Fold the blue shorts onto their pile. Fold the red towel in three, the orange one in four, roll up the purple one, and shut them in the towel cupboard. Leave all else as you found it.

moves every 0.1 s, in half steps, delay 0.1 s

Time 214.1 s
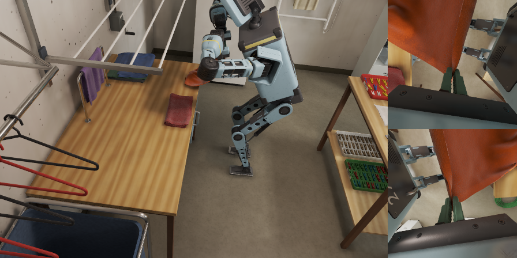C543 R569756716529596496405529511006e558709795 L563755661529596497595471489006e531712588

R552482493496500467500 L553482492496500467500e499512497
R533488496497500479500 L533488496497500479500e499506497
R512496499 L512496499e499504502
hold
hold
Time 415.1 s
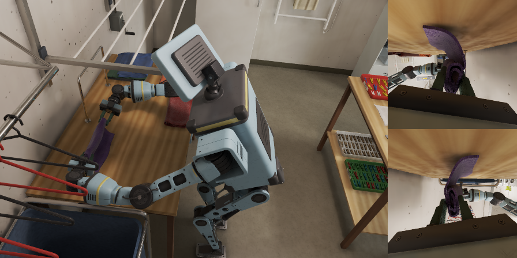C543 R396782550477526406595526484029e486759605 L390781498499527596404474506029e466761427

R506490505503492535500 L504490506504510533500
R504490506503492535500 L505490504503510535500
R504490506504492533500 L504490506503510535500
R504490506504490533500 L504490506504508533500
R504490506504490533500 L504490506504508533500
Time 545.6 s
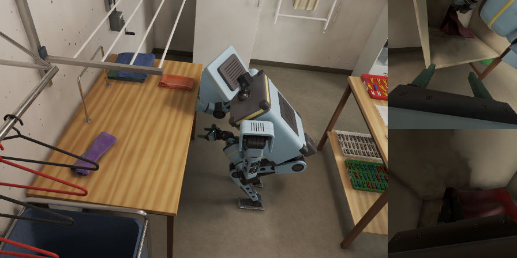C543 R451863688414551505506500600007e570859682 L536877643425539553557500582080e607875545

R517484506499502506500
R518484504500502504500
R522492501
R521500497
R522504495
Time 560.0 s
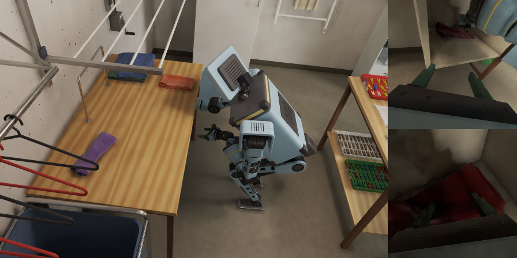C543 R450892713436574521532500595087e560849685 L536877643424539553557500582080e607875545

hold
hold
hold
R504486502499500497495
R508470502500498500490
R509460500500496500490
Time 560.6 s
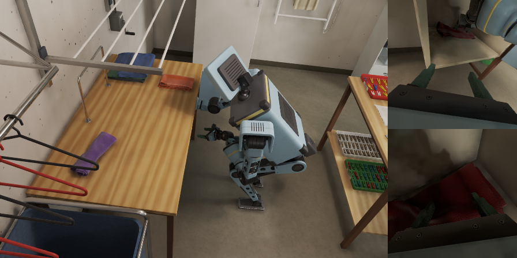C543 R450891714437574523535500594087e560849685 L536877643425539553557500582080e607875545

R509460495500496500496
R514462476501492503500
R524470454500486504493
R526470444502484505500
R525470443502484505493
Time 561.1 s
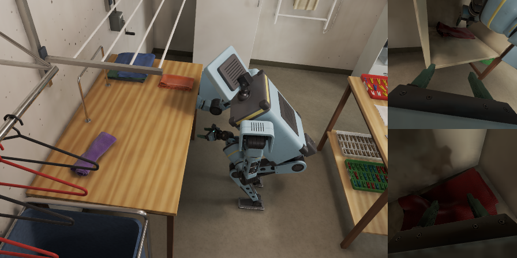C543 R454881708434573519528500596066e565854685 L536877643425539553557500582080e607875545

R525472443501484503500
R526474444501486503497
R524484445501486503500
R521494446499486502497
R520500448500488500500
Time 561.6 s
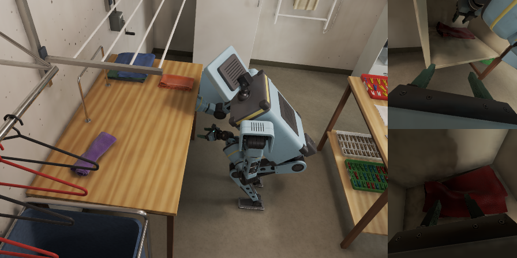C543 R461874693429570511515500599056e572860682 L536877643424539553557500582080e607875545

R520502448500488500497
R520500448500488500500
R519500451500488500500
R511500468500492500500
hold
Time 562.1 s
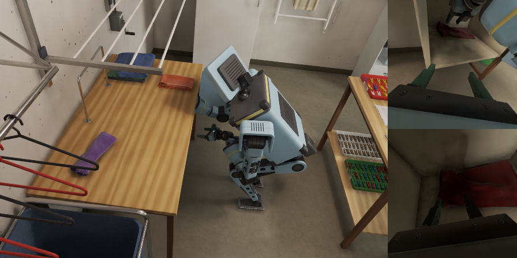C543 R466873679429570502503500600050e577864678 L536877643424539553557500582080e607875545

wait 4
R499500502
hold
hold
hold
R496504494509490500500
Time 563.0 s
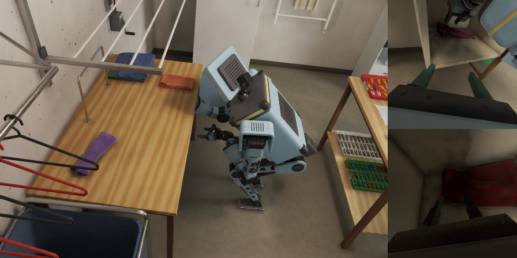C543 R467874678429570501502500600050e577864678 L536877643424539553557500582080e607875545

R490510489516482499497
R485512484521478499500
R486512482521478499500
R488512483521478499500
R488512483521478499500
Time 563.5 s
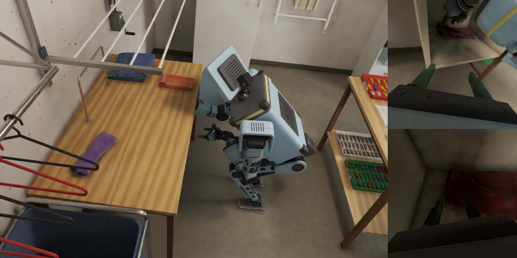C543 R464876674429571501485484598047e575862680 L536877643424539553557500582080e607875545

R486512482521478499500
R485512484519478498500
R487516490519478498497
R490518493519480498500
R489520495519480498500
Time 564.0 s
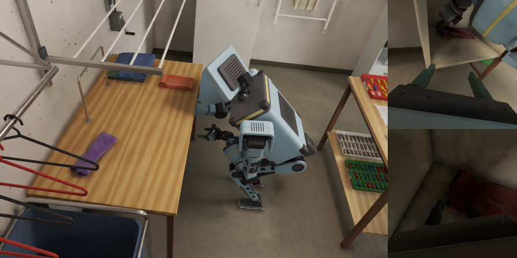C543 R460880671431572499465467588044e572860683 L536877643424539553557500582080e607875545

R489520495517480497500
R488520497517480497500
R489516495517480497500
R493510497510488498500
R498504499503496499500
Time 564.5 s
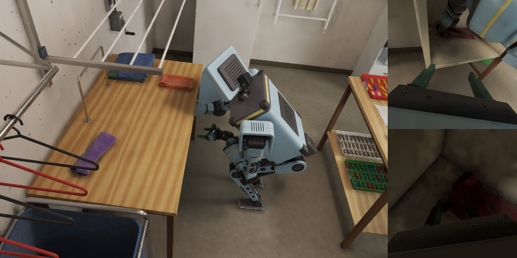C543 R458885669433574499449456574044e569857686 L536877643424539553557500582080e607875545

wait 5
R501500498
hold
hold
hold
R494504499500500500496
R487510499500500500491
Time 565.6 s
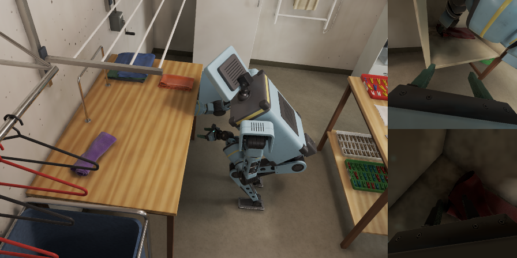C543 R457886669433574498449456574043e568856686 L536877643424539553557500582080e607875545

R486514498
R488514497500500500497
R487514499
R487512500502500501494
R491506500
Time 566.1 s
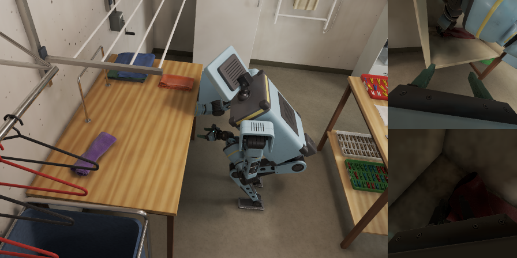C543 R454889669433574499449455573027e566855684 L536877643424539553557500582080e607875545

R496500500500500500495
R499498502
R498498504500500500494
R498498504
R498498504500500500495
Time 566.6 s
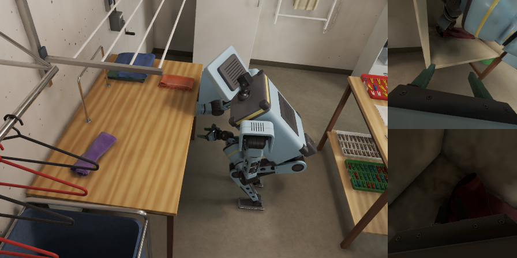C543 R453889669433574499449455573015e565854684 L536877643424539553557500582080e607875545

hold
R499498502500500500496
R499496502500500500497
R499496502500500500495
R499498502
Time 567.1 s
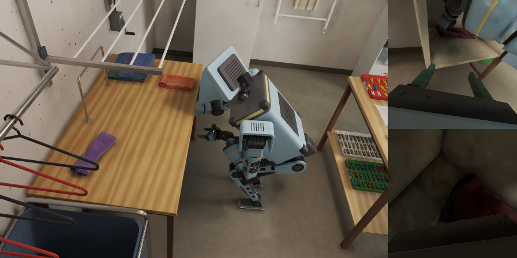C543 R452889670433574499449455573004e564854684 L536877643424539553557500582080e607875545

R499498502
hold
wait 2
R507492499498500504500
R514486498499500506500
R516484499501500507500
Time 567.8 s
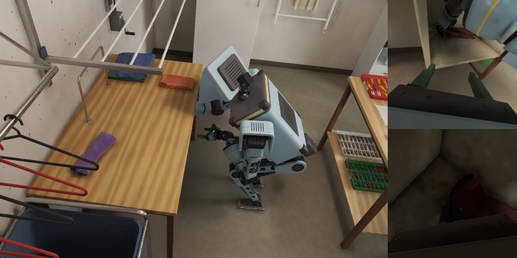C543 R453888670432574498449455573002e565854685 L536877643425539553557500582080e607875545

R517484497501500507500
R520492496500500504500
R521500497501500503500
R521502499503498504500
R521502499
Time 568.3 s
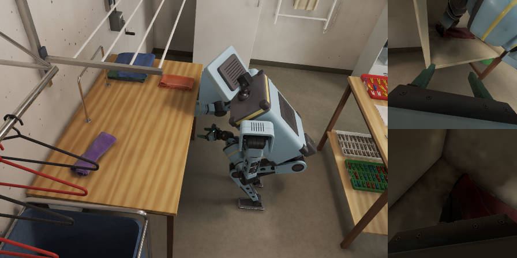C543 R458885669429570499451452573002e571858686 L536877643425539553557500582080e607875545

R521502497501498503500
R521502497503498504500
R521502497503498504500
R521502497501498503500
R521502499501498503500
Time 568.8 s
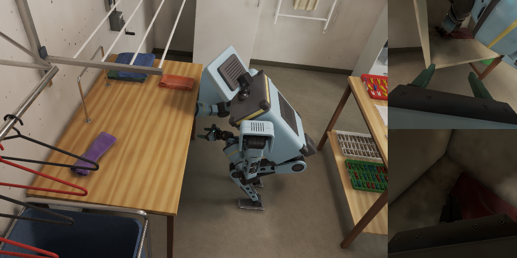C543 R464885668427568499452449571002e577861688 L536877643425539553557500582080e607875545

R519502498503498504500
R512502497
R504500500
hold
R500500500
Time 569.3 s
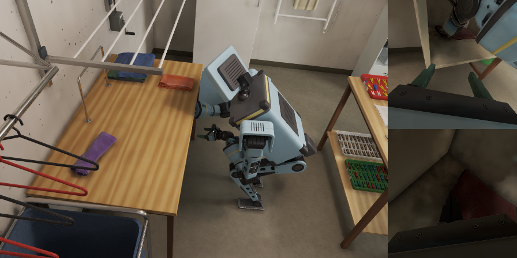C543 R468885668425567499452447570002e581863689 L536877643425539553557500582080e607875545

hold
R499502497
R500506496503500499500
R498510495
R498512495504500500500
R499512493504500500500
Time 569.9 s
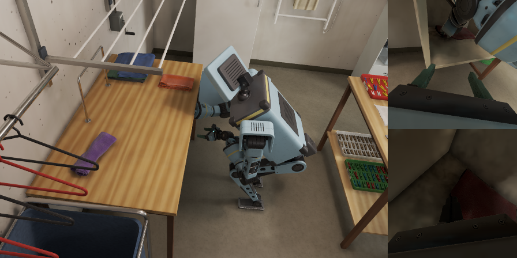C543 R468887667426567499451447569002e581863689 L536877643424539553557500582080e607875545

R499510493504500500500
R498510495503500499510
R500506496500500500507
R502504496500500500514
R504502497
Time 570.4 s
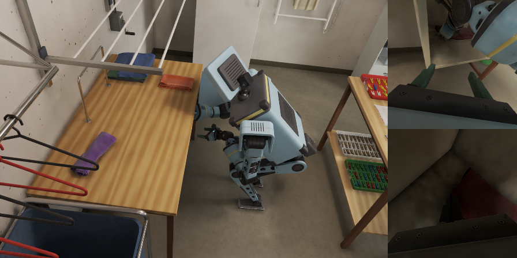C543 R467889666426567501451445568002e580864687 L536877643425539553557500582080e607875545

R502502496500500500522
R502504496
hold
hold
hold
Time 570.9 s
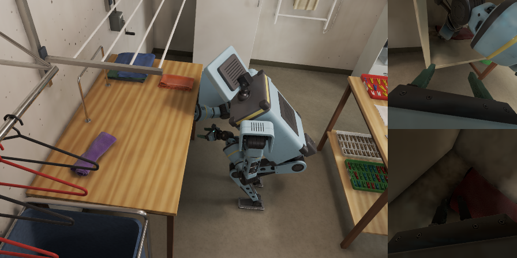C543 R468890665426567501451445568024e581864687 L536877643424539553557500582080e607875545

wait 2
R513492495497502501503
R525482490496504503506
R530478488494506504500
R529480489492508503500
R527478499488512503500
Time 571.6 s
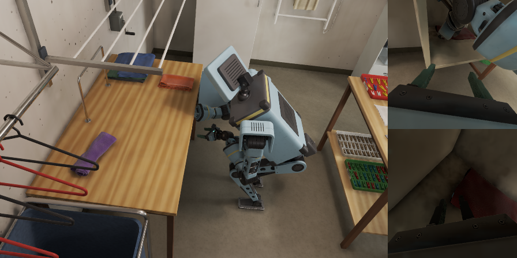C543 R472887663425566501454446571030e584866686 L536877643425539553557500582080e607875545

R523474508485516504505
R521472512482518505500
R523474513480518504500
R523474513480518504500
R520474514480518504505
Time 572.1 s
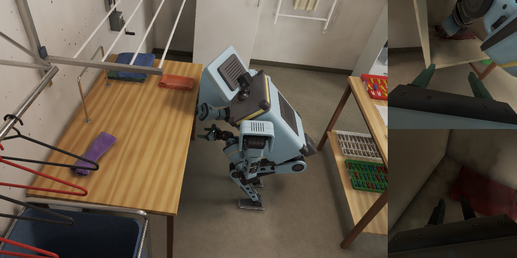C543 R479880665423563502467456584035e591869684 L536877643425539553557500582080e607875545

R520472514480518504500
R523474513480518504500
R524480516480518504500
R522486519480518504505
R522488519480518504500
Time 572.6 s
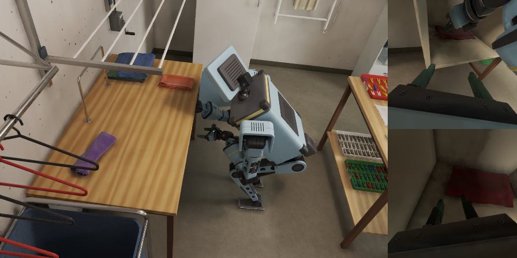C543 R485873669421561504484472595040e596871680 L536877643425539553557500582080e607875545

R522488519479518503500
R524490520479518503500
R521490521480518504505
R521490521480518504500
R520490518481516502500
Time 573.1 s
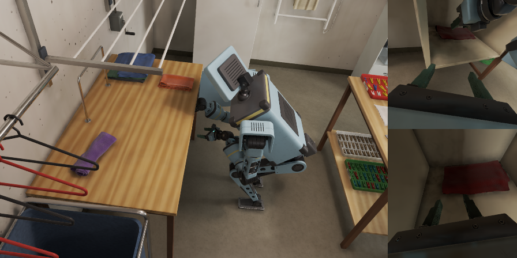C543 R491870674420559506501491600050e602873675 L536877643425539553557500582080e607875545

R515494511488510501500
hold
hold
hold
L500502500
hold
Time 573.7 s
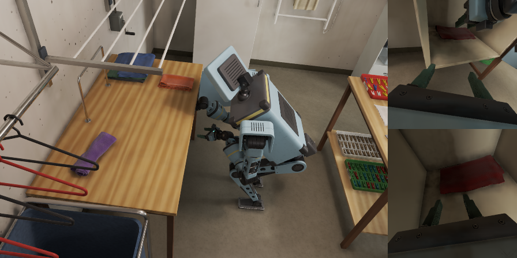C543 R494868677419559507509500600050e605874673 L536877643424539553557500582080e607875545

Re504494495 Le499494497
R500502500
Re510484498 Le502484496
Re513478500 Le504478495
Re513474500 Le504474495
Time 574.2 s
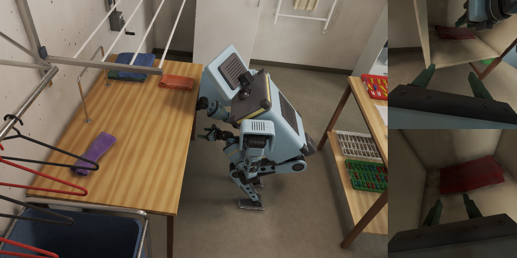C543 R494868677419559507509500600050e605872672 L536877643424539553557500582080e607873544

R500504500e513476500 Le504474495
Re513472500 L498504499e504472495
Re514468498 Le504468495
Re514464498 L501502498e506464496
R499502502e514462498 Le505462498
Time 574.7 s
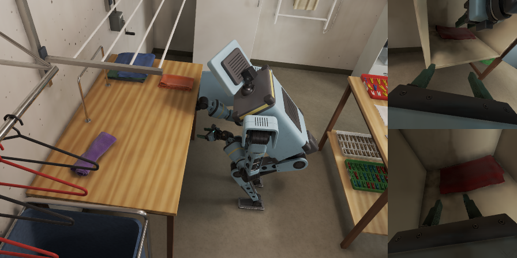C543 R494869677419559507509500600050e609865672 L536878643424539553557500582080e608866543

Re514460498 Le507458499
Re514456498 Le506456501
Re512454497 Le507454503
Re511454496 Le506454505
Re510454498 Le506454505
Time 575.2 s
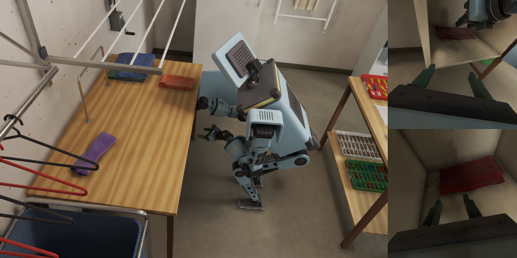C543 R494869677419559507508500600050e612853671 L536878643424539553557500582080e610854543

Re507454499 Le507454508
R499500502e505454498 Le508454511
Re504456497 Le506456510
Re504456497 Le506458512
Re503458499 Le506458512
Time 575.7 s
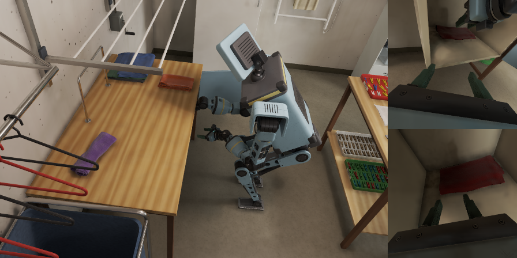C543 R494869677419559507508500600050e614841671 L536878643424539553557500582080e612842546

Re501458498 Le505458513
Re499458497 Le505458513
Re498458499 L503500499e502458514
R499498502500502500500e496458498 Le498458514
Re495458497 Le493458514
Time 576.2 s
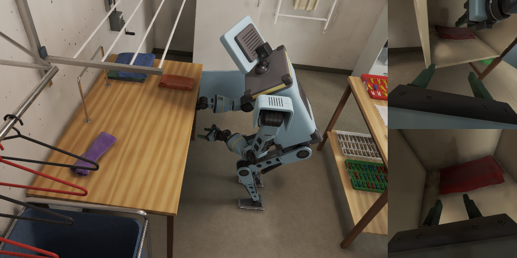C543 R494869677419559507508500600050e614830670 L536878643424539553557500582080e613831550

Re495458497 Le489458515
Re494458499 Le485458513
Re492458498 Le481458513
Re490458498 Le476458513
Re488458497 Le473456514
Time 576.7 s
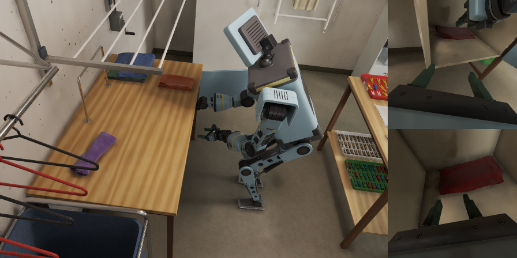C543 R494869677419558507509500600050e612818670 L536878643424539552557500582080e609819554

Re487458499 Le474454519
Re487458499 Le474454523
R500498500e487464499 L498500499e479460521
Re488472497 Le484468519
R499498502e490476498 L500500500e487472518
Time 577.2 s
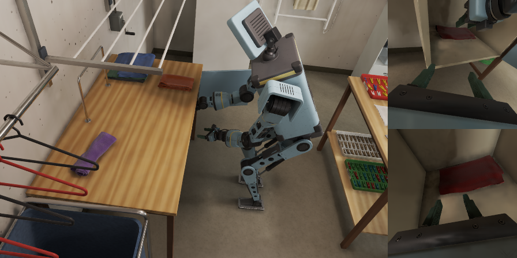C543 R494869677419559507509500600050e609807669 L536878643424539552557500582080e602807559

Re489478499 L500498500e488474516
Re491482500 Le491478515
Le493482514
R500498500 L498500499e496488509
Le497492505
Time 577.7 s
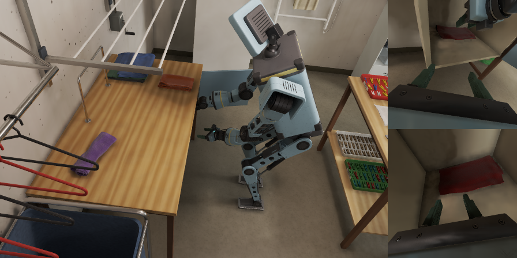C543 R494869677419559507509500600050e607802669 L536878643424539552557500582080e599801564

hold
hold
hold
R517490497501500503500 L513494486499506497500
R534480494499500506500 L527486471498510495500
R543476494501502507503 L535480459497510496500
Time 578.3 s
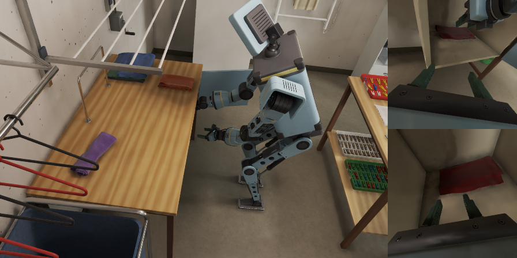C543 R495868677419558507509500600050e608802669 L537877642426540554558500581080e600801561

R549470494500502509500 L540474457495512496500
R559468492499502511500 L546474449496514494500
R563466492501500512500 L548470445495516496500
R562464490502500510503 L546466444495516497500
R560462491 L541452446495516497500e490486389
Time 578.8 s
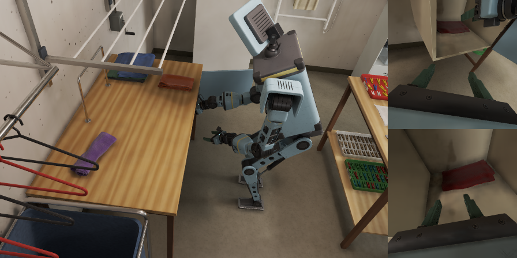C543 R509860675414551508510500600053e628806665 L549871629435546560567499574080e616806537

R557458492499502502500 L536442446495516496500e456474382
R557454492500502500500 L535436446494518495500
R558454490499502497500 L537434445494518495500
R560454491500500496500 L538432443494518493500
R560452491500500496504 L538432443494518495500
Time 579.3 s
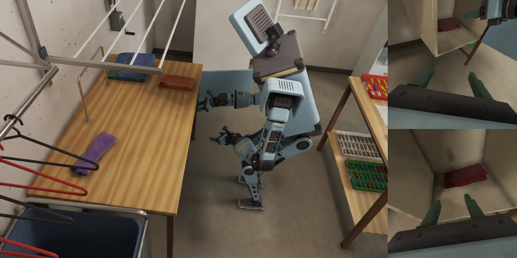C543 R526848672414550510511500599056e648805662 L559856614447552567578500562080e607799507

R560452491 L525452461495514496500
R560452491499502497500 L509480485
R541442493499502488500
R517426497497500479500
R501416498498498472500
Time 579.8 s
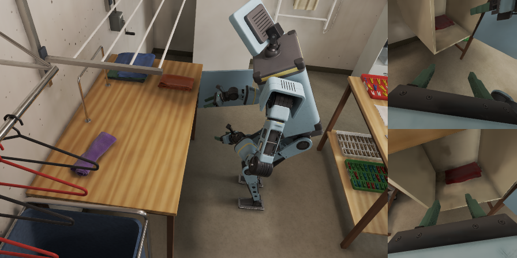C543 R541834670417555510512500599060e662801659 L565846605456556570584499554080e601790494

R498416499497498470500
R500414500497500470500
R501412498497500470500
R501412498497500470500
R501414498497500470500
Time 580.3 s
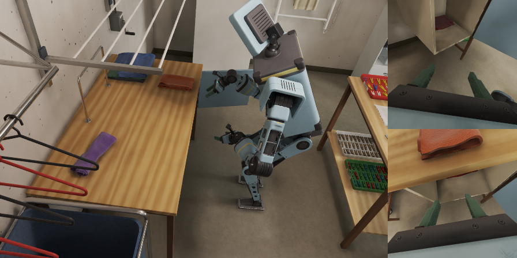C543 R542811670435575508512500599060e645805660 L565846605455556570584499554080e601790494

R483424503498500477500
R458438509 L500498500
R446448512
R443450513
R433466515
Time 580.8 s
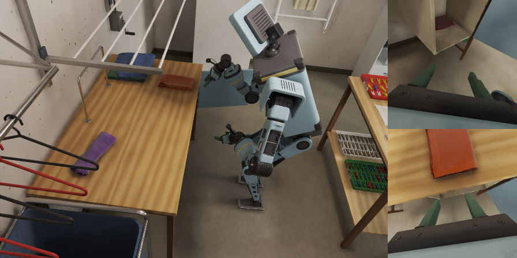C543 R535792671447585506512500599060e614804662 L565846605455556570584499554080e601790494

R420488515501500503500
R414502515500500504500
R414504515
R413504516500500504500
R411504515
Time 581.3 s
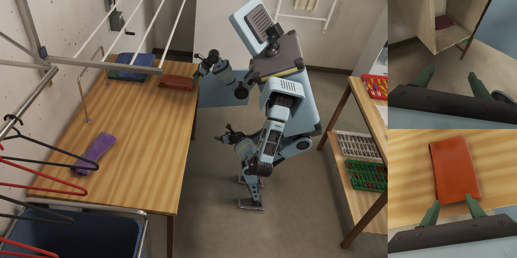C543 R514789675446584506512500599060e596797665 L565846605455556570584499554080e601790494

R428512512500500504500
R450524507
R463532504
R465532503
R477524502
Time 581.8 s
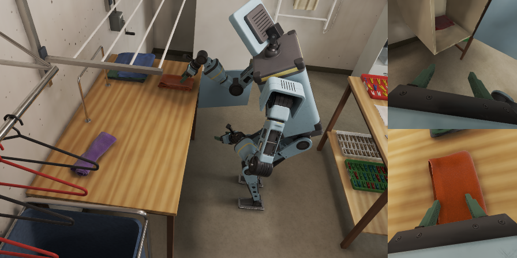C543 R497794678444583507512500599060e589793667 L565846605455556570584499554080e601790494

R491510500
hold
R500500500
hold
R500504500
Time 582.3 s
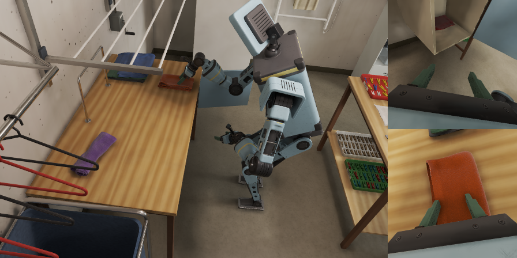C543 R494797678444583507512500599060e588793667 L565846605455556570584499554080e601790494

R499508502
R501512503
R501512503501500498500
R499510502
R499508502
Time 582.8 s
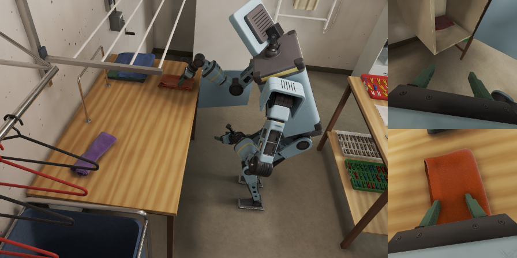C543 R494799679445583507512500599060e589793667 L565846605455556570584499554080e601790494

R500506500
R500508500
R506508501500500500503
R513506500500500500503
R519506498500500500497
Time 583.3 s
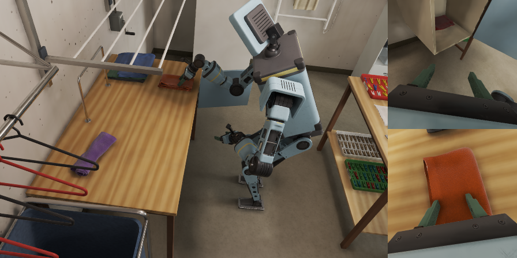C543 R494800679444583507512500599063e590794667 L565846605455556570584499554080e601790494

R521504497
R521504497499500497500
R521506497
R514506498
R508506497
